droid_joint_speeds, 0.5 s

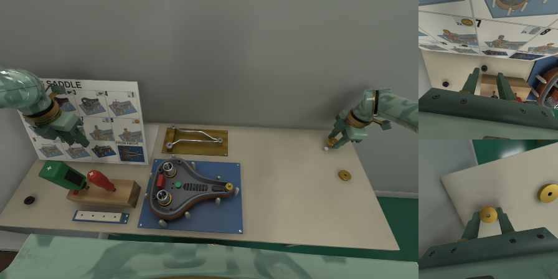R joints 74 40 -103 38 -97 71 -113, 543 -457 23, 1 1 -100, -100 0 -1, 38. L joints 101 75 -119 105 108 -79 -134, 403 429 146, 0 -1 -100, -11 -99 1, 39. Torso joints 378. Base. Camera 123 4 615, 56 4 -83, 6 -100 0

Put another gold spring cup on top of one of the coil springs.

[0.24, 0.30, -0.17, 1.27, -0.48, -0.04, 1.18, 0.73, -0.05, -0.02, 0.00, -0.04, -0.01, 0.06, -0.01, 0.64, 0.000, 0.000, 0.000, 0.000]
